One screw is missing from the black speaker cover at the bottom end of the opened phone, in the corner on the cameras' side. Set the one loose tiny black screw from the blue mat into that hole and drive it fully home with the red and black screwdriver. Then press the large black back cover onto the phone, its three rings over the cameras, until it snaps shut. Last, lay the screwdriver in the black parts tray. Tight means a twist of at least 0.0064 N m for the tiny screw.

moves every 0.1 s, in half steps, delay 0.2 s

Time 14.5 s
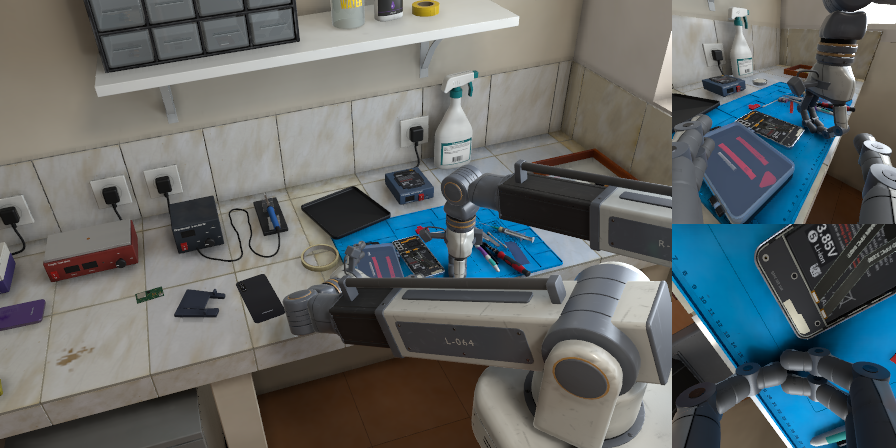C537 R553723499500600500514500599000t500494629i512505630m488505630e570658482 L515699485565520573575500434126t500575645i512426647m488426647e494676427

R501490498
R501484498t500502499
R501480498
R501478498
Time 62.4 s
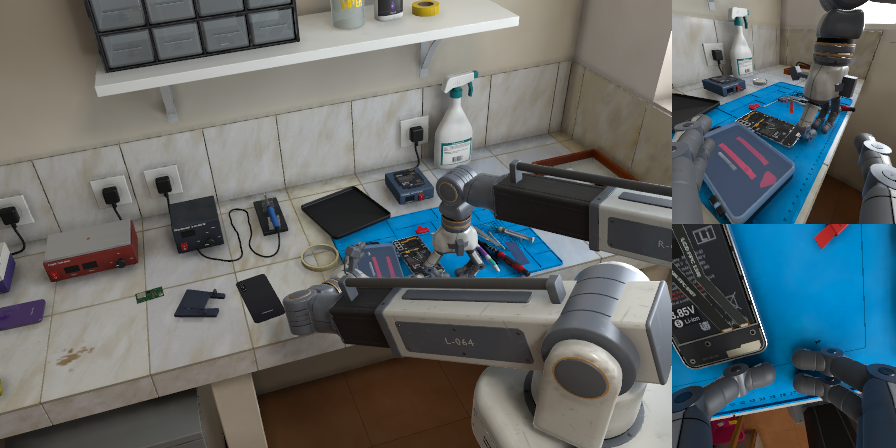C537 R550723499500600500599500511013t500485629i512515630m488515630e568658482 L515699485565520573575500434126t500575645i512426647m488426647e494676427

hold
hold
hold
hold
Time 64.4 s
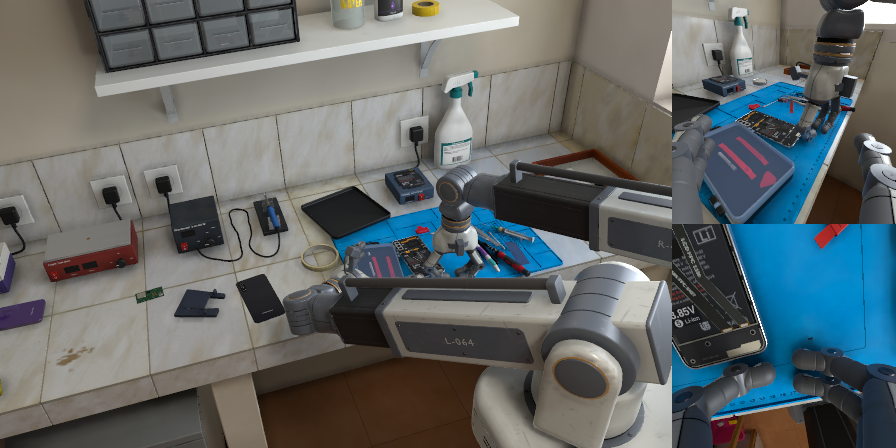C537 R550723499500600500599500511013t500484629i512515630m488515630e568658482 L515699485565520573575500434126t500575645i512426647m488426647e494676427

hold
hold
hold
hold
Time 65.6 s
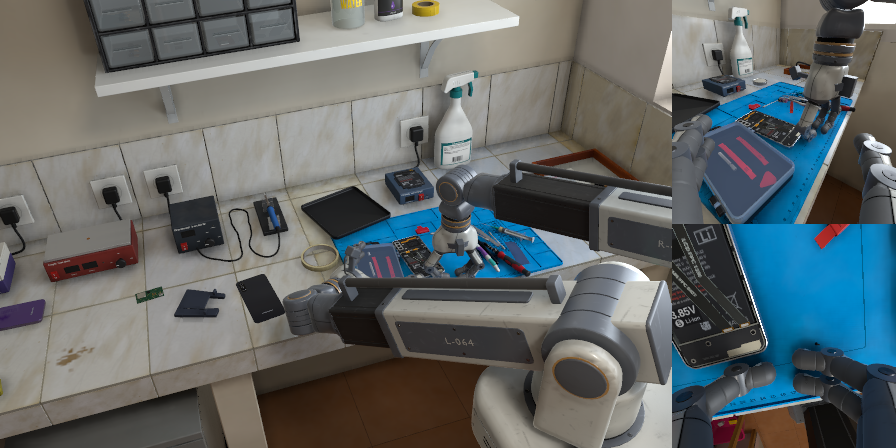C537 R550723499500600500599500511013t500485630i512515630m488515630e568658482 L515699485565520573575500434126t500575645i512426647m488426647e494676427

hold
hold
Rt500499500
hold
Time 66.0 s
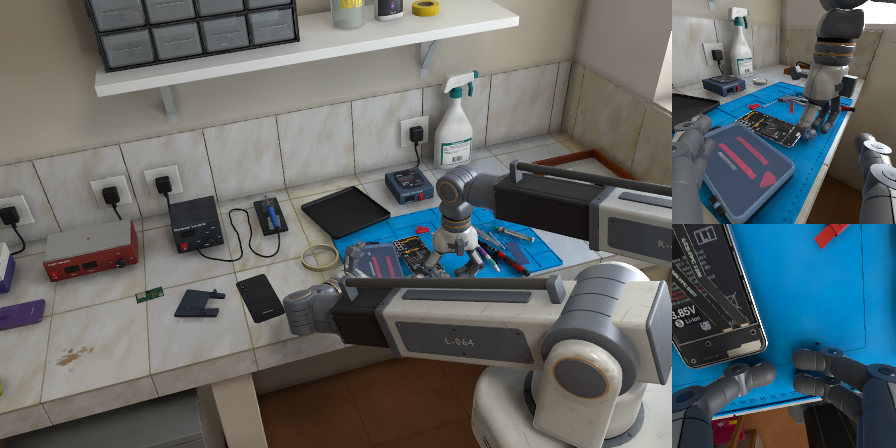C537 R550723499500600500599500511013t500485630i512515630m488515630e568658482 L515699485565520573575500434126t500575645i512426647m488426647e494676427

hold
hold
hold
hold
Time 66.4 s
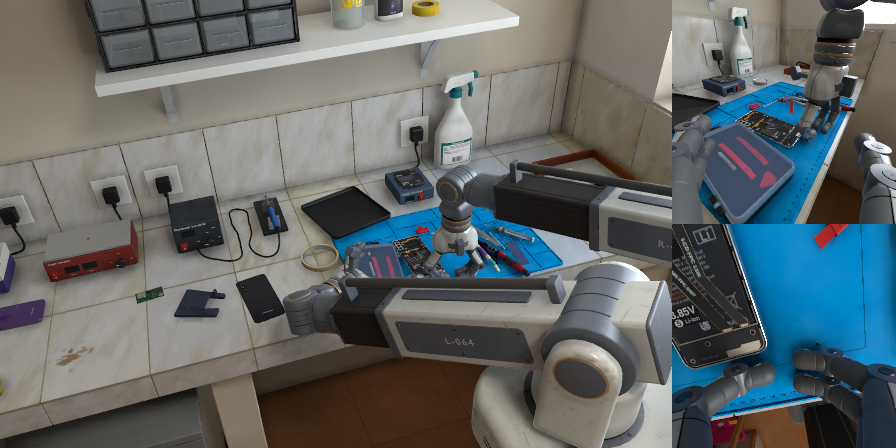C537 R550723499500600500599500511013t500484629i512515630m488515630e568658482 L515699485565520573575500434126t500575645i512426647m488426647e494676427

hold
hold
hold
hold
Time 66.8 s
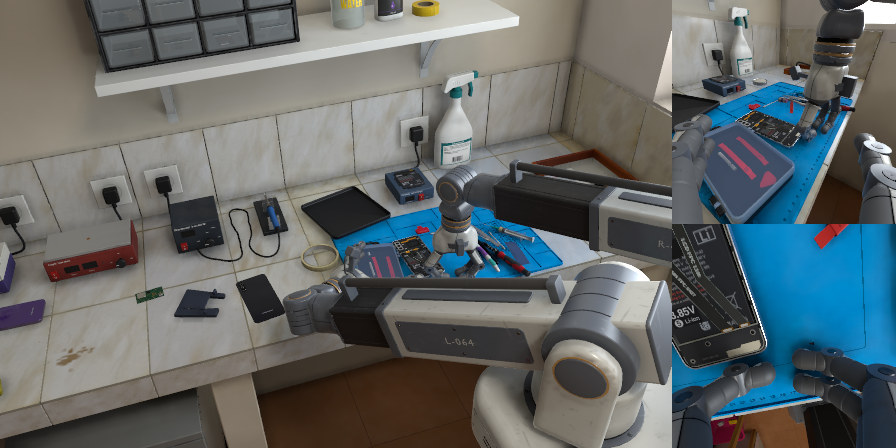C537 R550723499500600500599500511013t500484629i512515630m488515630e568658482 L515699485565520573575500434126t500575645i512426647m488426647e494676427

hold
hold
hold
hold
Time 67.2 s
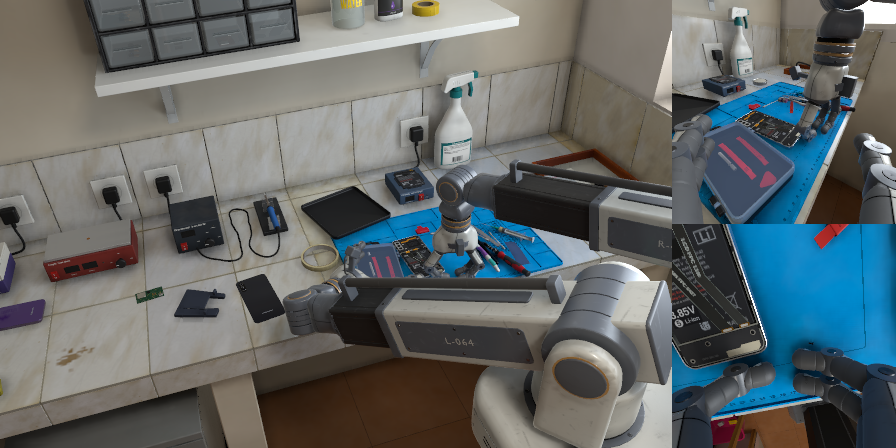C537 R550723499500600500599500511013t500484629i512515630m488515630e568658482 L515699485565520573575500434126t500575645i512426647m488426647e494676427

hold
hold
hold
hold
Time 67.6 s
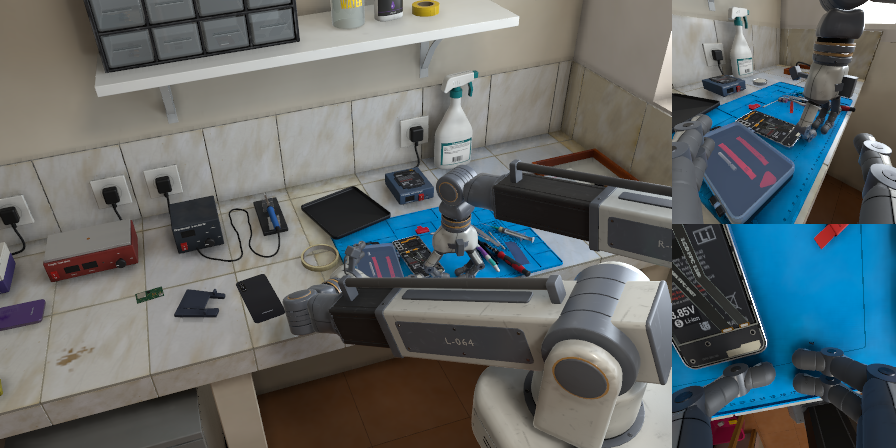C537 R550723499500600500599500511013t500484629i512515630m488515630e568658482 L515699485565520573575500434126t500575645i512426647m488426647e494676427

hold
hold
Rt500500501
hold
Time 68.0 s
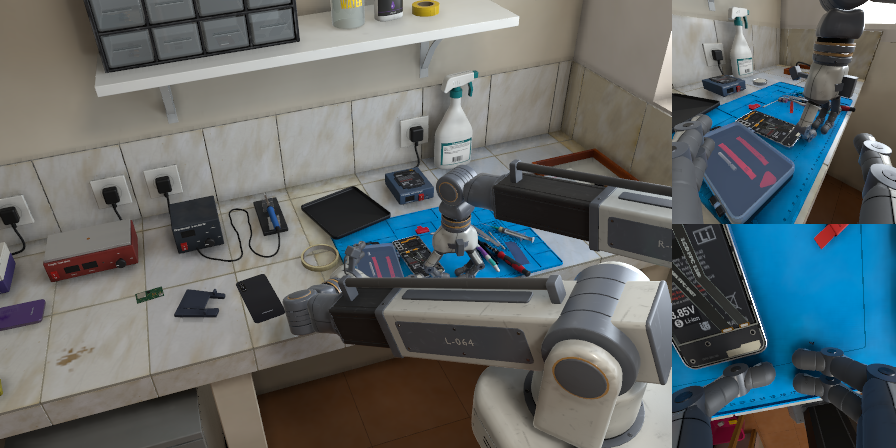C537 R550723499500600500599500511013t500484629i512515630m488515630e568658482 L515699485565520573575500434126t500575645i512426647m488426647e494676427

hold
hold
hold
hold
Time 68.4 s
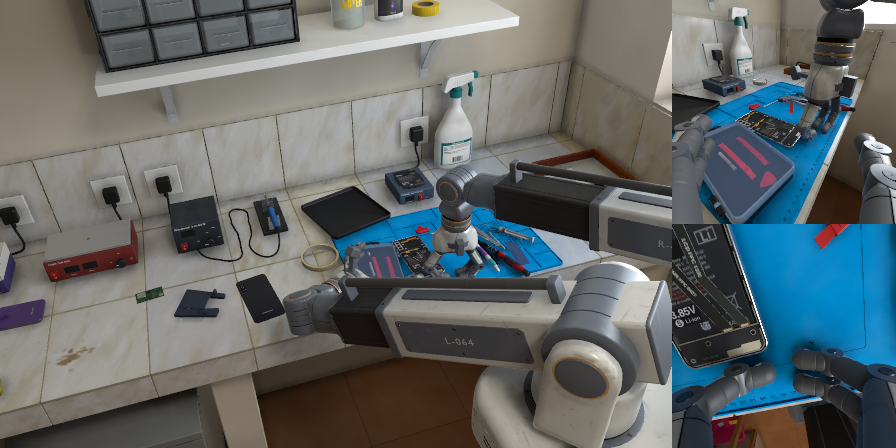C537 R550723499500600500599500511013t500485630i512515630m488515630e568658482 L515699485565520573575500434126t500575645i512426647m488426647e494676427

hold
hold
hold
Rt500499500
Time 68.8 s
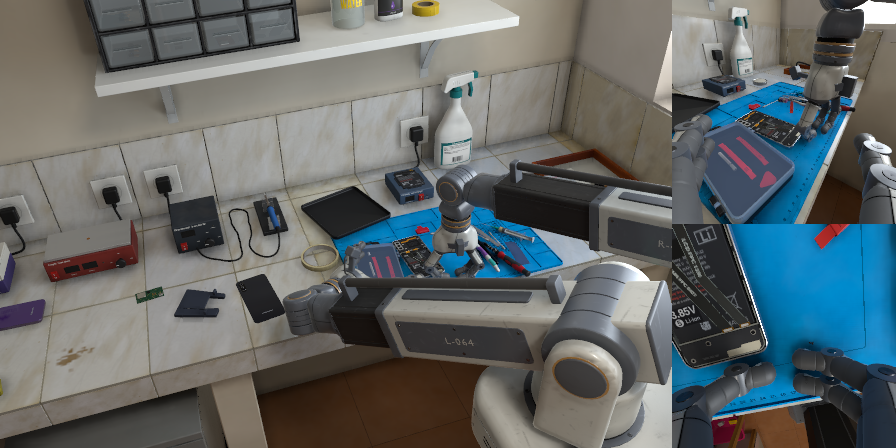C537 R550723499500600500599500511013t500485630i512515630m488515630e568658482 L515699485565520573575500434126t500575645i512426647m488426647e494676427

hold
hold
hold
hold
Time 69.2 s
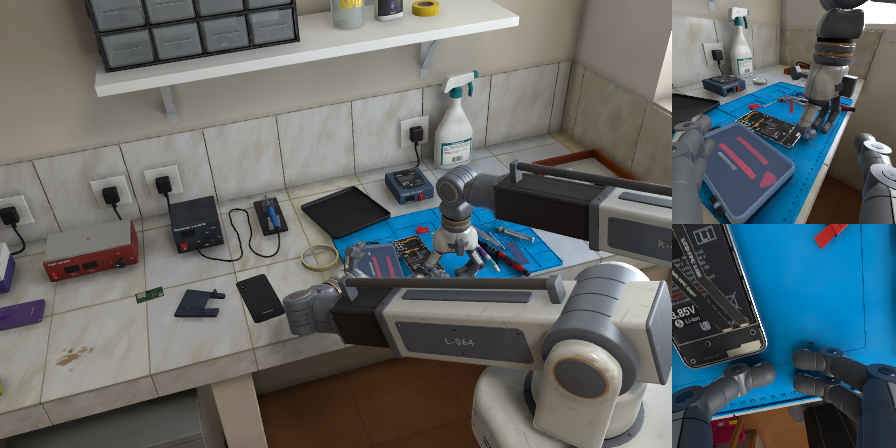C537 R550723499500600500599500511013t500484630i512515630m488515630e568658482 L515699485565520573575500434126t500575645i512426647m488426647e494676427

hold
hold
hold
hold
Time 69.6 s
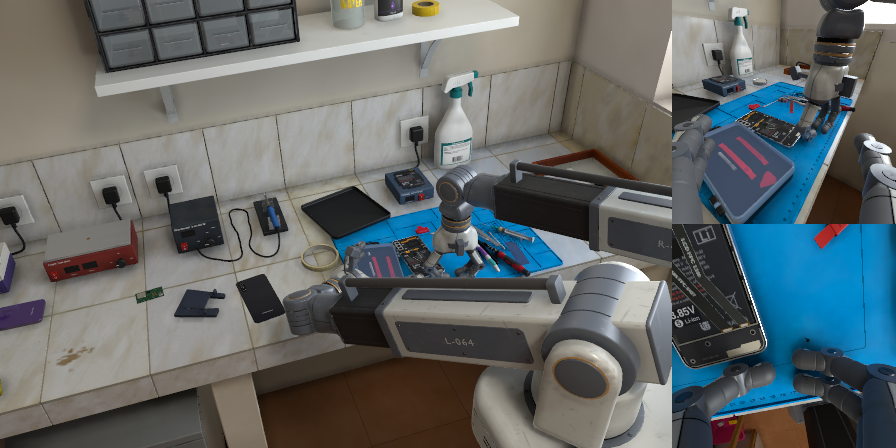C537 R550723499500600500599500511013t500484629i512515630m488515630e568658482 L515699485565520573575500434126t500575645i512426647m488426647e494676427

hold
hold
Rt500500501
Rt500500501
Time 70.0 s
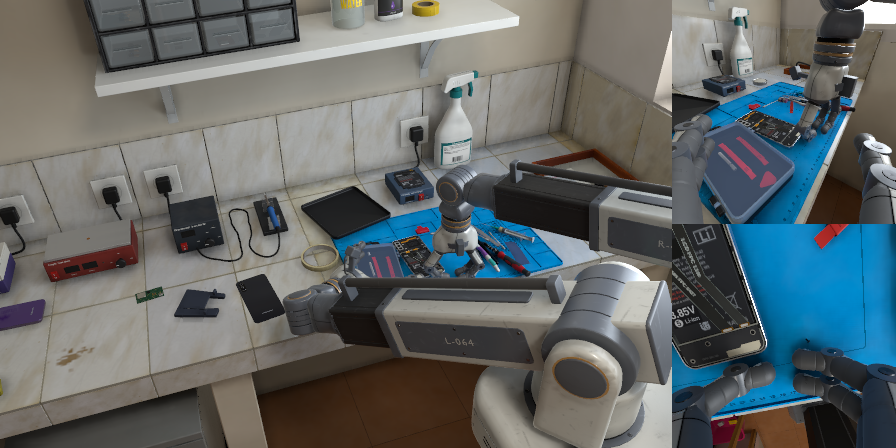C537 R550723499500600500599500511013t500484629i512515630m488515630e568658482 L515699485565520573575500434126t500575645i512426647m488426647e494676427

Rt500500501
Rt500500499
Rt500500499
hold
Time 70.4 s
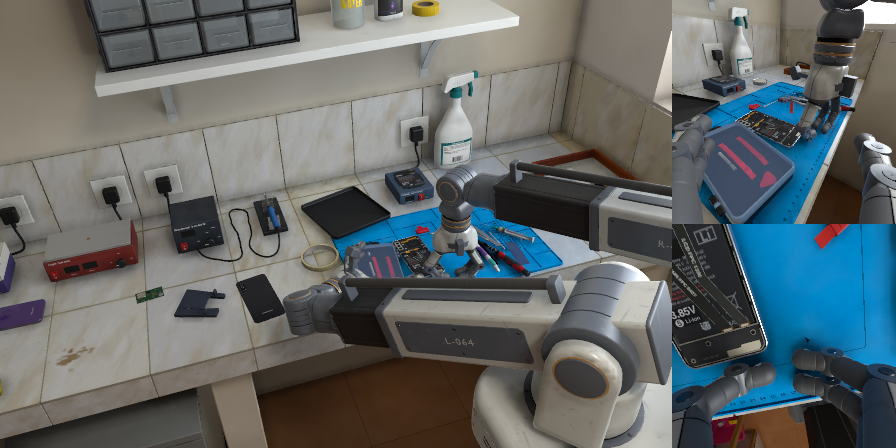C537 R550723499500600500599500511013t500485630i512515630m488515630e568658482 L515699485565520573575500434126t500575645i512426647m488426647e494676427

hold
hold
hold
hold
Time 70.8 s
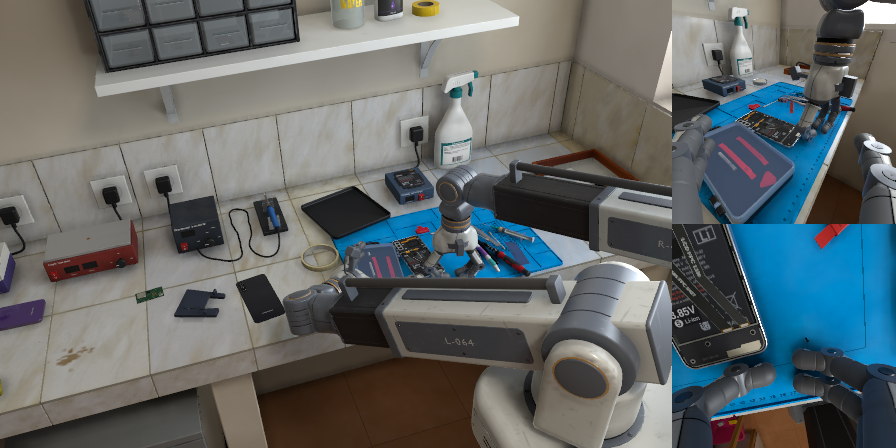C537 R550723499500600500599500511013t500485629i512515630m488515630e568658482 L515699485565520573575500434126t500575645i512426647m488426647e494676427

hold
hold
hold
hold
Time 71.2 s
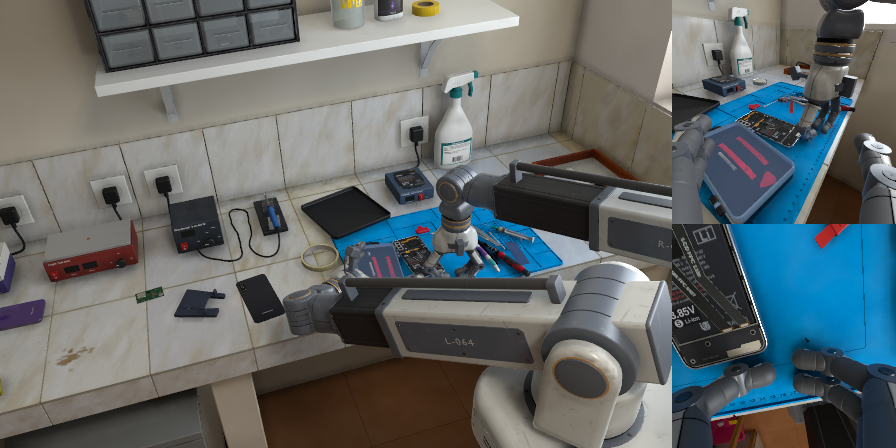C537 R550723499500600500599500511013t500485629i512515630m488515630e568658482 L515699485565520573575500434126t500575645i512426647m488426647e494676427

hold
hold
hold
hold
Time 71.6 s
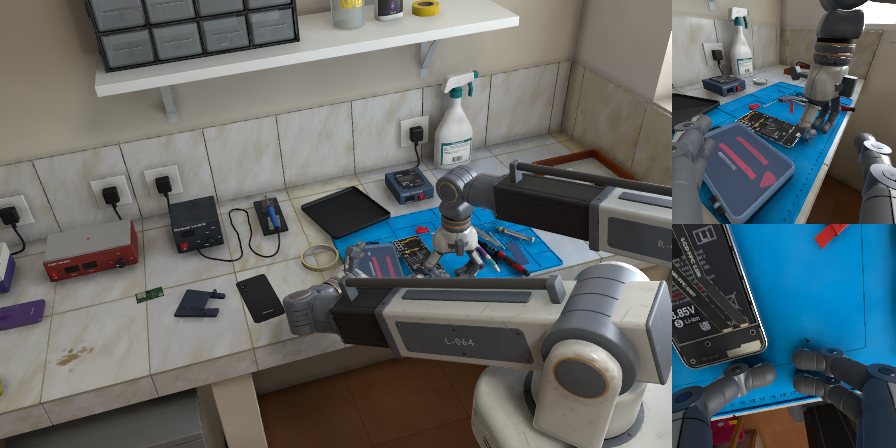C537 R550723499500600500599500511013t500485629i512515630m488515630e568658482 L515699485565520573575500434126t500575645i512426647m488426647e494676427

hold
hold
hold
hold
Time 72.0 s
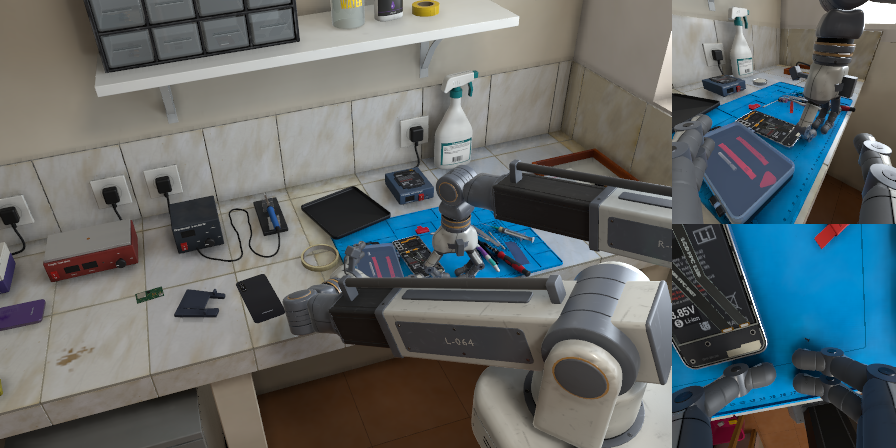C537 R550723499500600500599500511013t500485629i512515630m488515630e568658482 L515699485565520573575500434126t500575645i512426647m488426647e494676427

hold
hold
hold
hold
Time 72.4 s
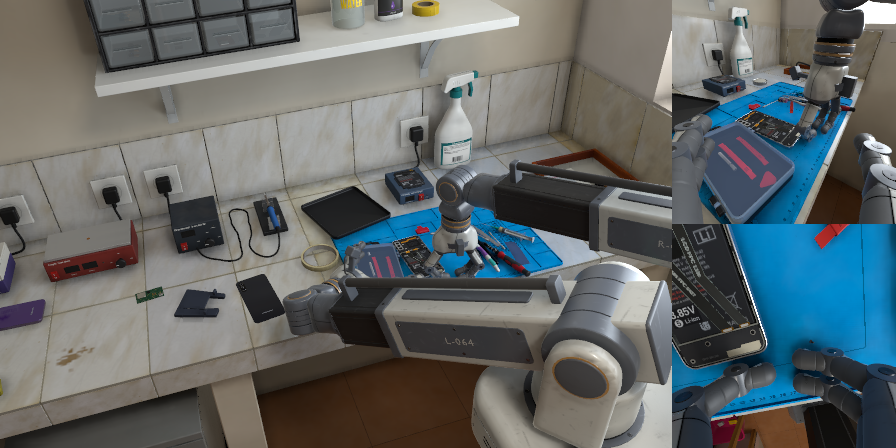C537 R550723499500600500599500511013t500485629i512515630m488515630e568658482 L515699485565520573575500434126t500575645i512426647m488426647e494676427

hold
R503488499500498500500
R502480501500494500500
R505484503500486500500
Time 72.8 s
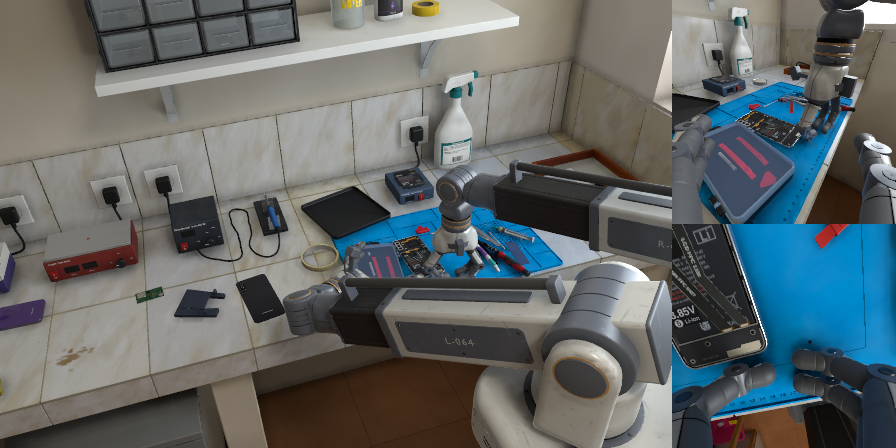C537 R550723499500600500599500511013t500485629i512515630m488515630e568658482 L515699485565520573575500434126t500575645i512426647m488426647e494676427

R507492504500478500500
R508496506500472500500
R509498508500468500500
R509498508500464500500
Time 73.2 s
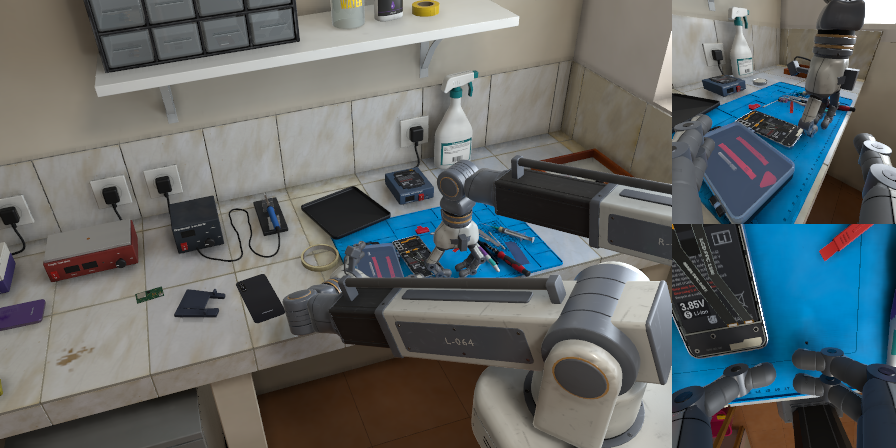C537 R551721500500600500597500523013t500485629i512515630m488515630e569656482 L515699485565520573575500434126t500575645i512426647m488426647e494676427

R509498508500464500500
R510498507500464500500
R510498507500466500500
R512496508500466500500
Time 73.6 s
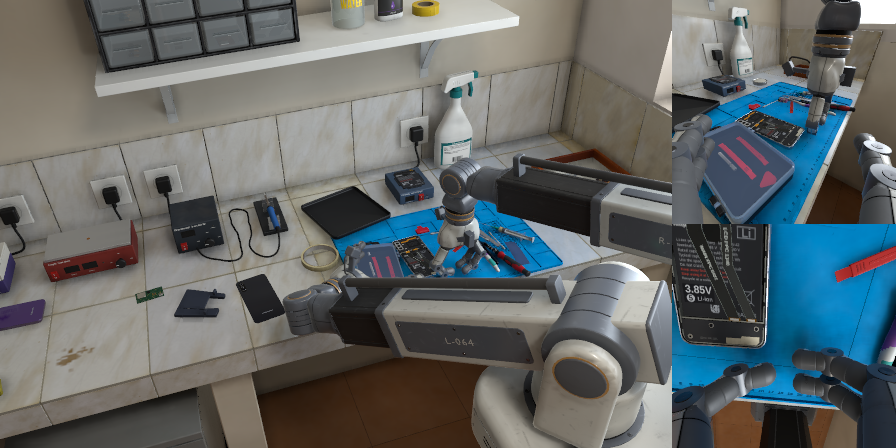C537 R553721502500600500588500547013t500485629i512515630m488515630e570656484 L515699485565520573575500434126t500575645i512426647m488426647e494676427

R510496509500466500500
R509498508500466500500
R508498506500470500500
R507498504500478500500
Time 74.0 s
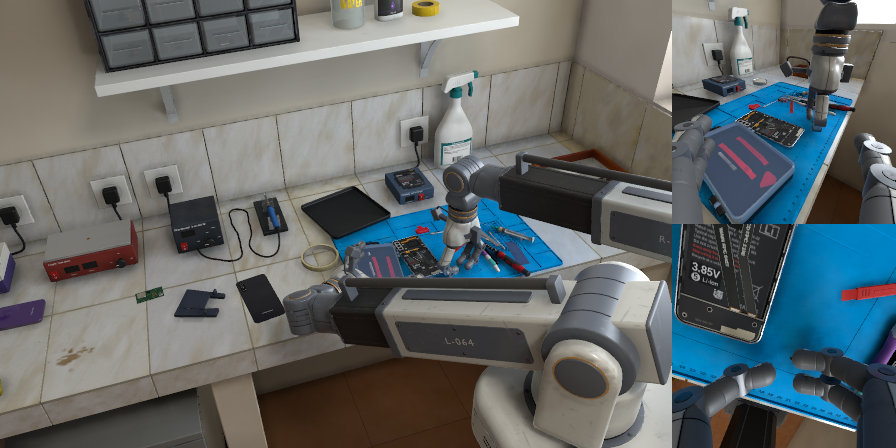C537 R554721504500600500574500568013t500485629i512515630m488515630e571656485 L515699485565520573575500434126t500575645i512426647m488426647e494676427

R505496503500486500500
hold
R501498498
hold
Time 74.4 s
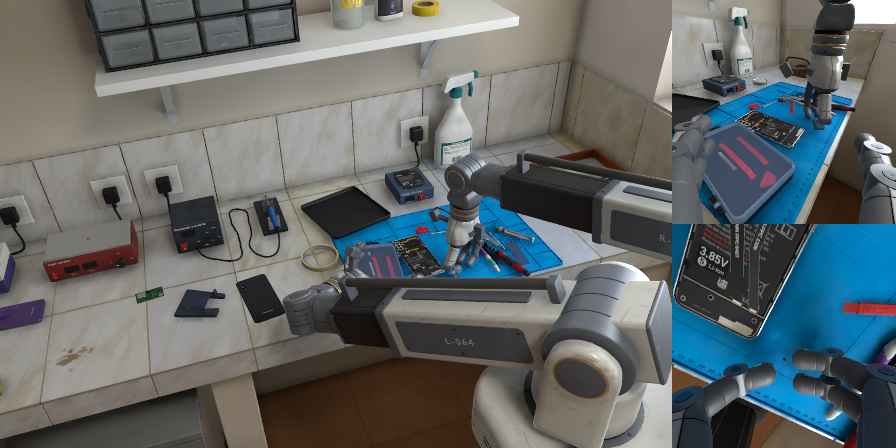C537 R555721505501600500563500578013t500485629i512515630m488515630e572656487 L515699485565520573575500434126t500575645i512426647m488426647e494676427

hold
R503498499500494500500t500503500i500496500m500496500
R503498499499488502500t500501500i500499500m500499500
R503498499499482502500t500502501i500497500m500497500
R503498499500474500500t500501500i500499500m500499500
